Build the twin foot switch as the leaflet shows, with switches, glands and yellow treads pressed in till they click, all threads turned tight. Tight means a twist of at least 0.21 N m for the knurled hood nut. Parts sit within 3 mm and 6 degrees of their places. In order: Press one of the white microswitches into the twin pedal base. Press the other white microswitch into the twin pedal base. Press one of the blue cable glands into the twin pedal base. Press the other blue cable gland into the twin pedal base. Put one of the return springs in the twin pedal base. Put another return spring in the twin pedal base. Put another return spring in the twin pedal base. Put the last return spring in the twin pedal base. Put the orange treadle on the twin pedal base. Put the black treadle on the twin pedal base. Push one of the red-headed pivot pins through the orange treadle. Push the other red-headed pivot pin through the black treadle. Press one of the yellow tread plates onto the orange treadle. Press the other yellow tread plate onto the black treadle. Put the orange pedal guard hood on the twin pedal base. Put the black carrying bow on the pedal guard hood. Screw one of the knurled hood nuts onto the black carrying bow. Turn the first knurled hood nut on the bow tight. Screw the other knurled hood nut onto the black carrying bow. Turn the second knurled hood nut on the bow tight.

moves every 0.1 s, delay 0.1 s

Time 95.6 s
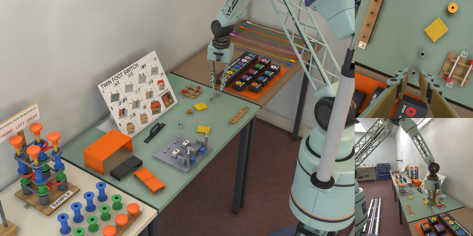C536 R563844794500600500406500534029e600663736

hold
R500506501500499500500
R500512501500498500500
R500516500
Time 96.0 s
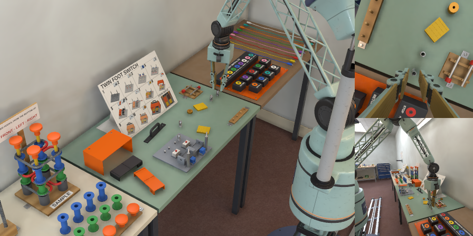C536 R563846794500600500405500533029e599665737

R500513499500499500500
R500510500500499500500
R500506500500499500500
R500502500
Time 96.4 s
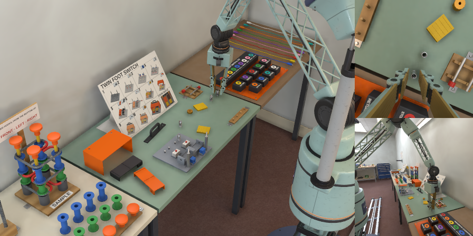C536 R563851794500600500405500531029e598668739

hold
R500501500500500500483
R500500500
hold
hold
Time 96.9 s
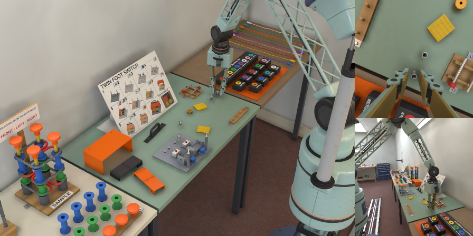C536 R563851794500600500405500531019e598668739

hold
hold
R500500500500500500497
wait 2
R499491498
R497481494
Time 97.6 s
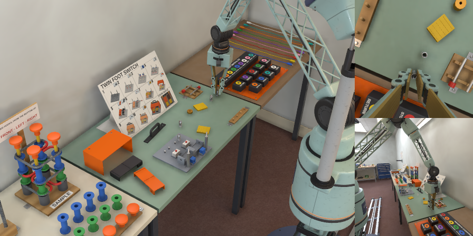C536 R563851794500600500405500531014e598667738

R492472484
R486471475
R481473466
R479477459
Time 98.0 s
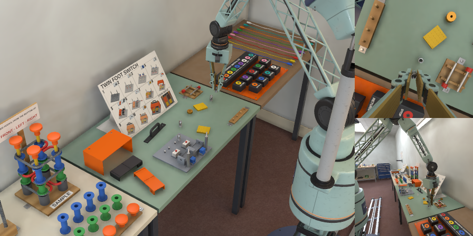C536 R559839786500600501405500531014e598657727

R476482455499501500500
R475485455
R475489455
R475491454
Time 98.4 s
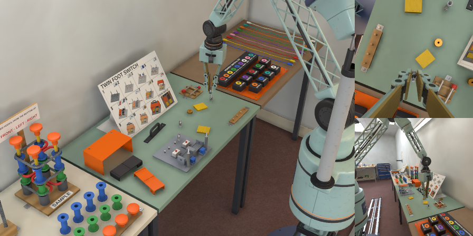C536 R549832767500600502405499532014e593650713

R475493453
R475495452498501500500
R475497452
R474498453
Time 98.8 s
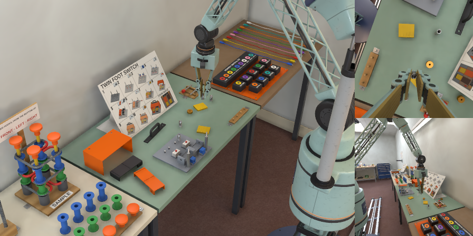C536 R538829747500600502406500533014e586646701

R475499452
R474500452
R474502453499501501500
R474504453
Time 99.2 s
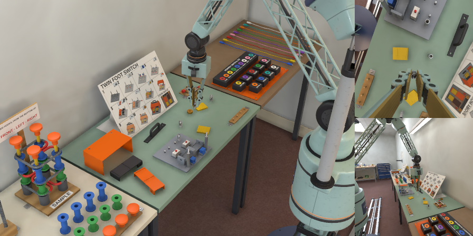C536 R529828729501600502406500533014e581645691

R475506452
R475508453
R475511454
R475513456498501501500
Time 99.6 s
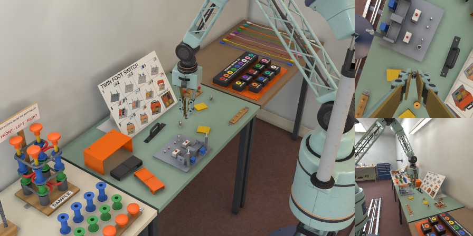C536 R517831707501600502406500534014e571646677

R478515461
R482518467
R487520475
R491520483
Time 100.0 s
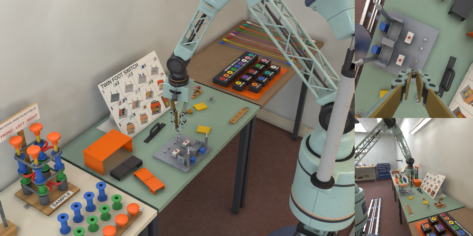C536 R508838691501600502406500535014e562651669

R495516491
R497512496
R500506499
R500502500
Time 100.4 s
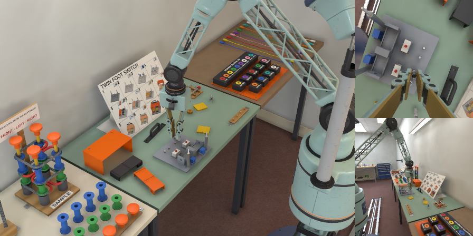C536 R506844687500600501406500535014e558655669

hold
hold
R500502500
R500504500
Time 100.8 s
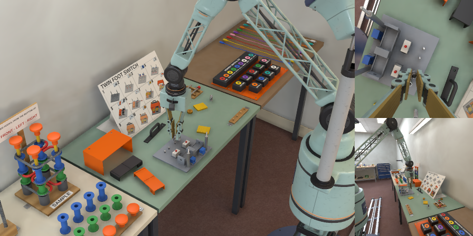C536 R506844687500600501406499535014e558655669

R500507500
R500508500
R500507500
R500505500
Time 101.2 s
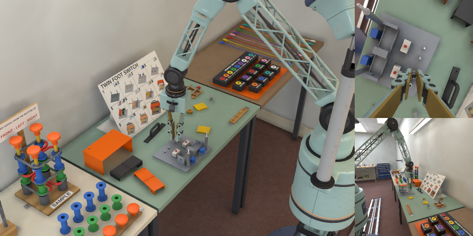C536 R506847687500600500406500535014e556657670

R500504500
R500503500
hold
hold
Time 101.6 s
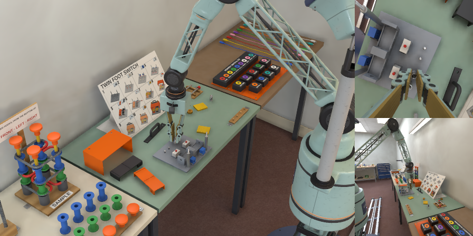C536 R506848687500600501406500535014e555658670

R500500500500500500512
hold
hold
hold
hold
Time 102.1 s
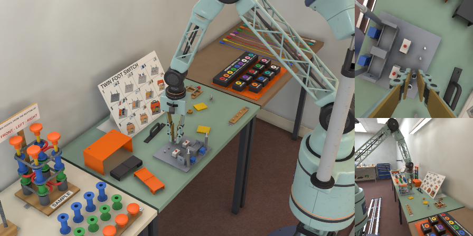C536 R506848687500600501406500535026e555658670

hold
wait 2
R500492500
R500484502500500500503
R504480508
